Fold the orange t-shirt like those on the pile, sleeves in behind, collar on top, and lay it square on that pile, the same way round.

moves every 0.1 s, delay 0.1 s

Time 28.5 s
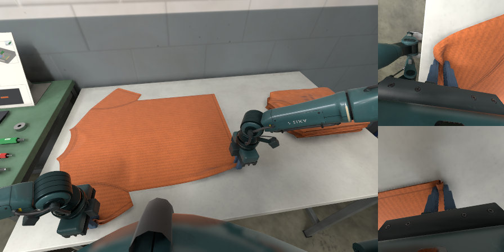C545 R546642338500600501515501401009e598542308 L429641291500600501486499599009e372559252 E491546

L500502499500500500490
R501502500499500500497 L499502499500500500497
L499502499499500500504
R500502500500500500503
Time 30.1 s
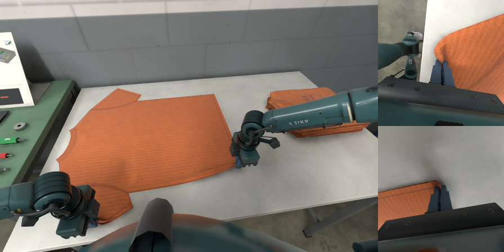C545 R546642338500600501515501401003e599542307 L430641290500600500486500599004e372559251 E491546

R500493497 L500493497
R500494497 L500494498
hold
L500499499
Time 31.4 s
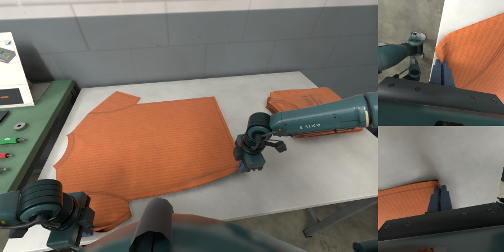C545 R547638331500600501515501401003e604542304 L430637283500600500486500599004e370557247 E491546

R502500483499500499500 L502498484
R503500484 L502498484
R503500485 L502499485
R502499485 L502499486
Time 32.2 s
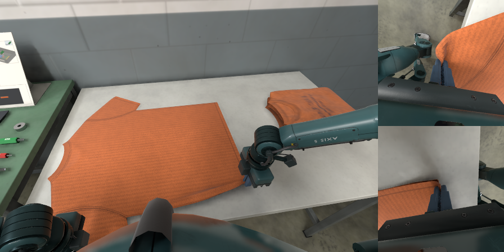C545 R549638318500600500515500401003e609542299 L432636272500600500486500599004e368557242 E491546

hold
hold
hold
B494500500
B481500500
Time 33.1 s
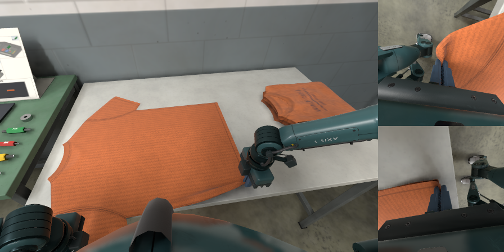C545 R549638318500600500515500401003e608542302 L432636271500600500486500599004e368556244 E491546

B452500501
B463500500
B479500500
hold
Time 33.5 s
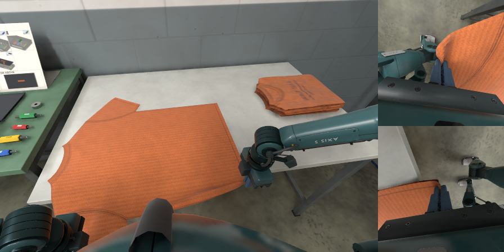C545 R549638319500600500515500401003e609542301 L432636272500600500486500599004e368557243 E491546

hold
hold
hold
hold
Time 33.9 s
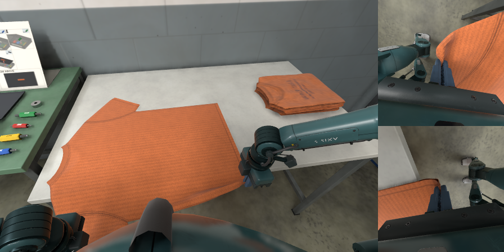C545 R549638318500600500515500401003e609542299 L432636271500600500486500599004e368556241 E491546

hold
R500496502 L500490503
R499492503 L500480505
R499491504 L499476506
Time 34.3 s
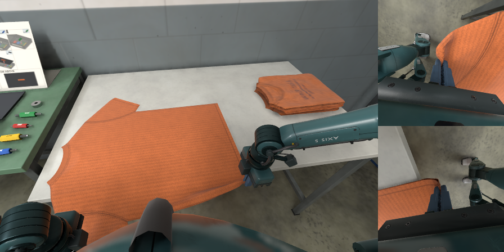C545 R549637319500600500515500401003e609542299 L432633272500600500486500599004e368556241 E491546

R500492504500501500500 L498477508
R500492505 L498477510
R499492505 L498478511
R499493506 L498479512
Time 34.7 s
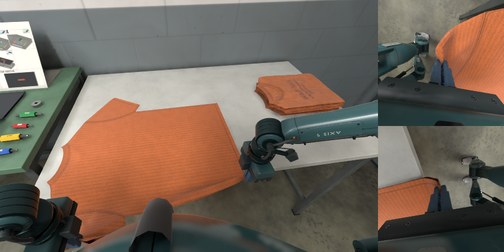C545 R549633321500600500514500401003e609540299 L432622276500600500486500599004e367552241 E491546

R499493506 L498480513
R499493506 L498481515
R499494507 L498481516
R499495507 L497482517
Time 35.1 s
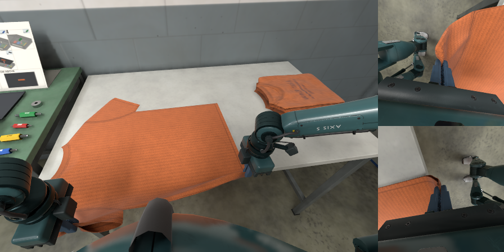C545 R548630323500600500514500401003e609539299 L431613282500600500486500599004e367549243 E491546

R499495507 L497484518
R499495508 L497485519
R499495508 L497486520
R499496508 L497487521
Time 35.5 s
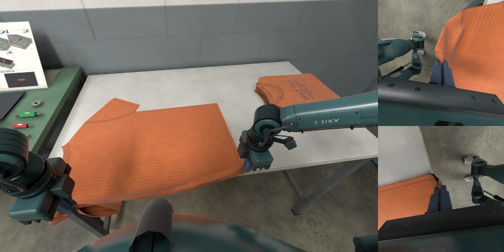C545 R548628327500600500514500401003e609538300 L430606290500600500486500599004e368548247 E491546

R499496509 L497488522
R498497509 L496489523
R498497509 L497491523500500501500e504494515
R499498509 L497493523e504496514
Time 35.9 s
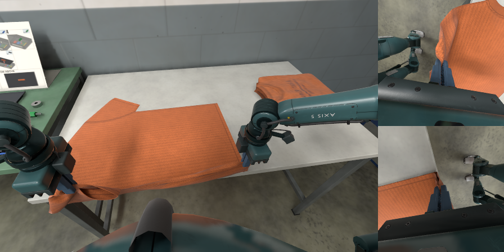C545 R547626330500600500514500401003e607537301 L428601299501600500486500599004e369547252 E491546

R499499509 L497494523e505500513
R499499509 L496495524e505499513
R498500509 L496497524
R498500509 L496498524
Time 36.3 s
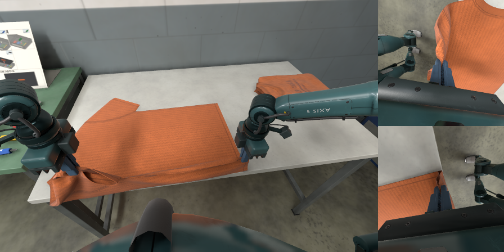C545 R547625334500600500514500401003e606537302 L427598310500600500486500599004e372545259 E491546

R499501509e495497504 L496499525
R499501509 L497501524
R498501509 L497503524
R499503509 L496504524
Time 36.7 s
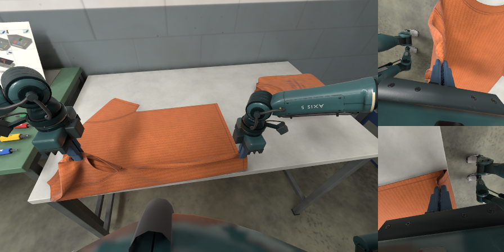C545 R546626338500600500514500401003e604537304 L425598320500600500486500599004e375546265 E491546

R499503509 L496505524
R499503509 L497507523
R499504508 L497509523
R498505508 L497510523
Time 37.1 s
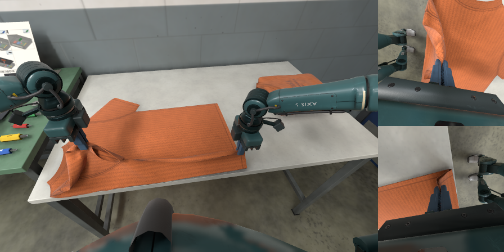C545 R546627343500600500514500401003e602538306 L424601331500600500486500599004e379547271 E491546

R499504507 L497510520
R499502504 L498506512
hold
R500500500
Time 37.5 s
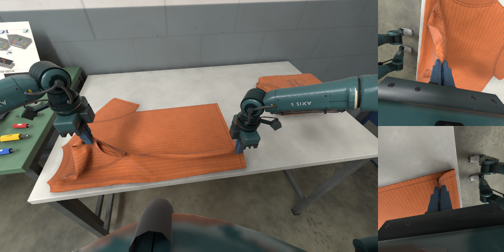C545 R545629345500600500514500401003e600539307 L423604338500600500486500599004e382549275 E491546

hold
hold
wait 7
B501500500
R500500499 L500500499
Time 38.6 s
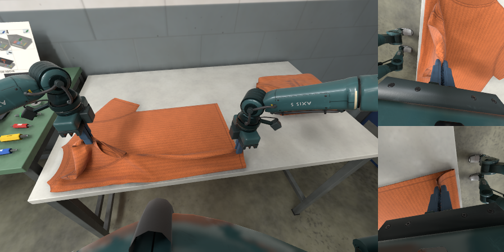C545 R545629345500600500514500401003e600539307 L423604338500600500486500599004e382549275 E491546

R500500498 L500500498 B502500500
R501500497 L501500497 B503500500
R501500496 L501500496 B504500500
R501500495 L501500495 B506500500
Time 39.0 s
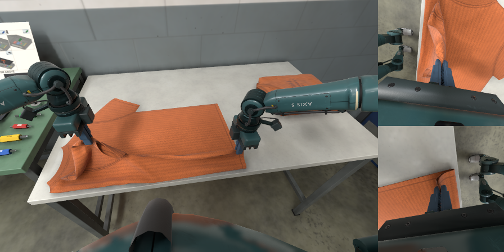C545 R545629344500600500514500401003e600539307 L423604337500600500486500599004e382549275 E491546

R501500493 L501500493 B507500500
R501500492 L501500492 B508500500
R502500491 L501500491 B508500500
R502500490 L501500490 B509500500
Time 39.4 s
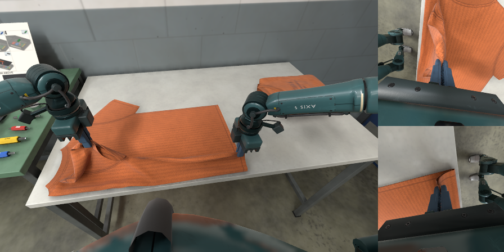C545 R546629341500600500514500401003e602539306 L423604334500600500486500599004e381549273 E491546

R502500489 L502500490 B511500500
R502500489 L502500489 B512500500
R502500488 L502500488 B512500500
R502500486 L502500487 B513500500
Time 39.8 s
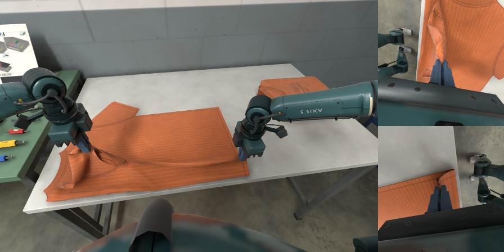C545 R547629336500600500514500401003e604538304 L424604329500600500486500599004e379549270 E491546

R502500485 L502499486 B514500500
R502500486 L502500485 B515500500
R502500485 L502500485 B515500500
R503500485e506498495 L502500484 B515500500
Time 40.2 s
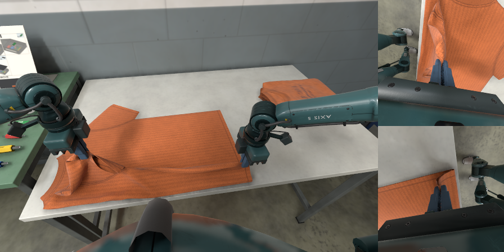C545 R547629330500600500514500401003e607538301 L425604323500600500486500599004e376549267 E491546

R503500484e505496496 L503500484 B516500500
R502500483e507498494 L502500484 B516500500
R502500484 L502500484 B516500500
R503500483 L503499483 B517500500
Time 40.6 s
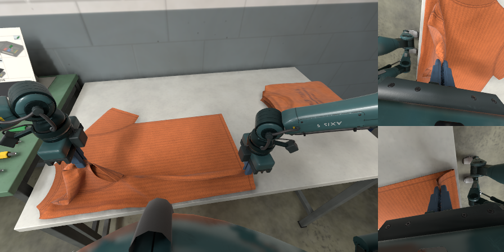C545 R548629323500600500514500401003e610537299 L426604316500600500486500599004e374548263 E491546

R503500482 L503499483 B517500500
R503501483 L502500483 B517500500
R503500483 L502500483 B517500500
R503500483 L502500483 B517500500
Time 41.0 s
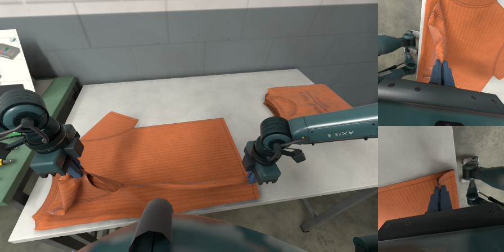C545 R549629316500600500514500401003e613538296 L427604309500600500486500599004e372548258 E491546

R502500484 L503500484 B516500500
R502500484 L503500484 B516500500
R503500484 L502500484 B515500500
R503500485 L502500485 B515500500
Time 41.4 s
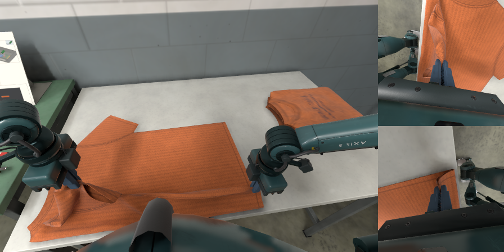C545 R550628308500600500514500401003e615539293 L428604301500600500486500599004e370548254 E491546

R502500486 L502499485 B515500500
R502500486e504498496 L502500486 B514500500
R502500487 L502500487 B513500500
R502500488 L502500487 B512500500
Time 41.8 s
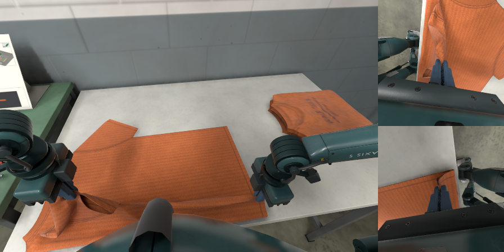C545 R552629302500600500514500401003e617539290 L429604295500600500486500599004e369547251 E491546

R502500488 L502500488 B512500500
R502500489 L502500489 B511500500
R501500490 L501500491 B510500500
R501500491 L501499491 B509500500
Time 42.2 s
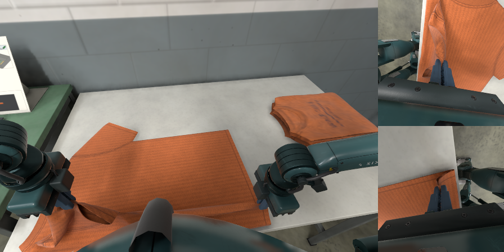C545 R552629297500600500514500401003e619540288 L430604290500600500486500599004e368547248 E491546

R501500492 L501499492 B508500500
R501500493 L501500494 B506500500
R501500494 L501500495 B505500500
R501500496 L501500495 B505500500
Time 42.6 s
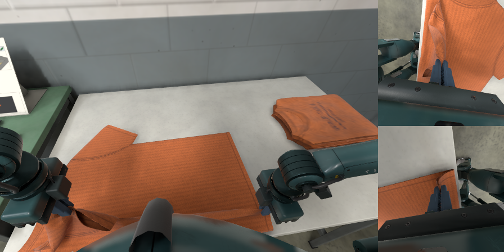C545 R553629293500600500514500401003e620541287 L430604286500600500486500599004e367547246 E491546

R501500497 L500500496
B502500500
R500500498
hold
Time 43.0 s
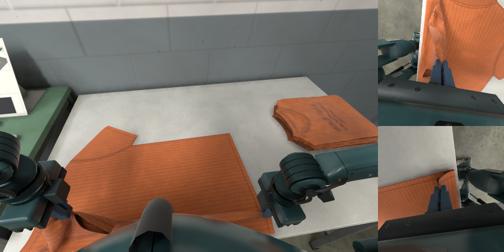C545 R553629292500600500514500401003e620541286 L430604285500600500486500599004e367547245 E491546

L500500500
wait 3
R500500500
R500500501498500500500 L500501502498500500500
R500501502494500499500e499503502 L500503507494500499500
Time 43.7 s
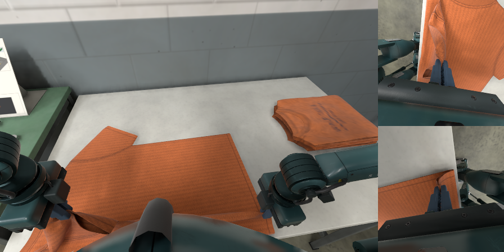C545 R553629292500600500514500401003e620541286 L430604285500600500486500599004e367547245 E491546

R500502504491500498500 L500505511491500498500
R500502504490500499500 L499505511490500499500
R499501504490500499500 L499505510490500499500
R500501503490500499500 L499505511490500499500
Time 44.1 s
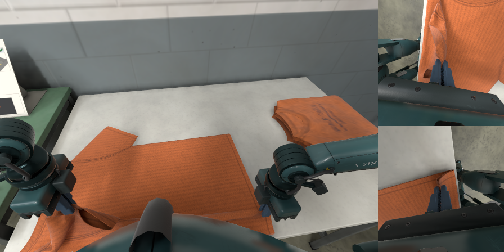C545 R553630293502599488514488402003e618542288 L430606288501599488486512598004e369549251 E491546

R500501503490500498500 L499505511490500499500
R500502504490500498500 L500505511490500498500
R500502504490499499500 L499505511490500498500
R500502503490499499500 L499505511490500499500
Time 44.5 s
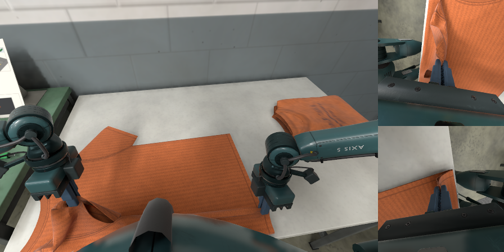C545 R553630294504596473513473405003e615542293 L430608293504596473487527595003e372551258 E491546

R500502503490500498500 L500506510491500499500
R500502503491500498500 L499508509491500499500
R500503503491500499500 L499510509491500499500
R500503503491500499500 L499510509491500499500
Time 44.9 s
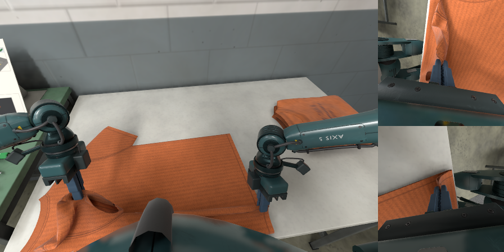C545 R553631296506591459513459410003e611543297 L430611298506591459487541590003e377554265 E491546

R500503503491500498500 L499510509492500499500
R500503503491500498500 L499510509491500499500
R500503503491500499500 L500510509491500499500
R500503503491500499500 L500510508491500499500
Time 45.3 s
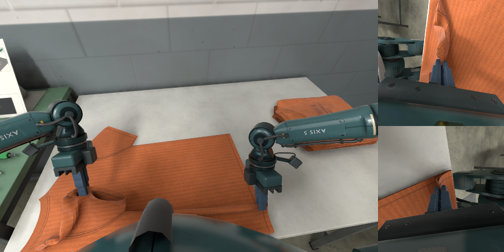C545 R553633297508584447512446416003e606546301 L429615302507584447488554584003e382557272 E491546

R500502502493500499500 L499508506494500499500e510501513
hold
L500500501500500500500
hold
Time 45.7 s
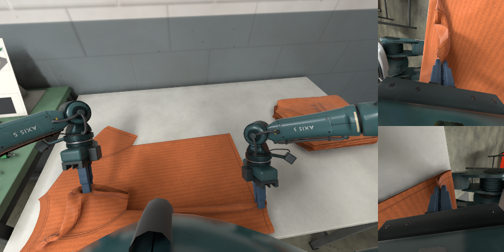C545 R553633298508579439511438422003e603548303 L429618305509579439489561578003e386558276 E491546

hold
hold
hold
L500500500499500500500
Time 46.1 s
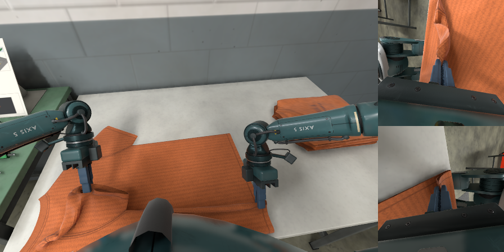C545 R553633298508579439511439422003e604548303 L429618305509579439489561578003e386558276 E491546

hold
hold
hold
hold
R500501500 L499506502
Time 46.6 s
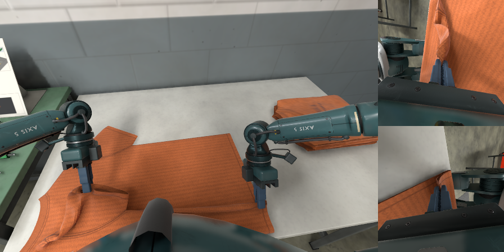C545 R553633298508579439511439422003e604547303 L429618305509579439489562578003e386558277 E491546

R500503501 L499513505
R499503501 L499516506
R499503501 L499515506
R500503501 L499515505
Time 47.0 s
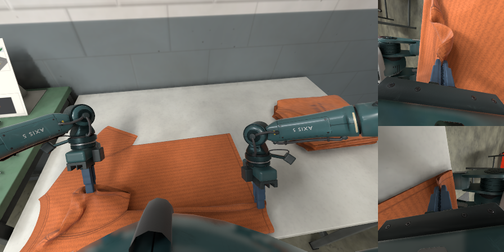C545 R553634298508579439511439422003e603548303 L429623307509578439489562578003e388560278 E491546

R500503501 L499515505
R499503501 L498513505
R499503501 L499511503
R499503501 L499511502
